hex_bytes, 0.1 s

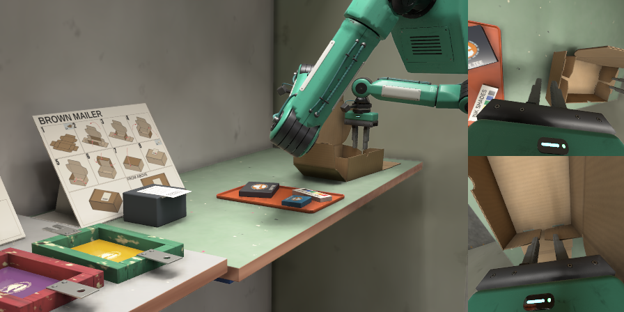R 453 336 2150, 0 100 3, -76 -2 65, 29. L 226 266 1869, 0 92 40, 62 -31 72, 20. Base. Camera 418, 0 17 99, 100 0 0

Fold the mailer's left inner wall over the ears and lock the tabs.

800800800800800800BB281C7C07F37C18037F3D21800800800
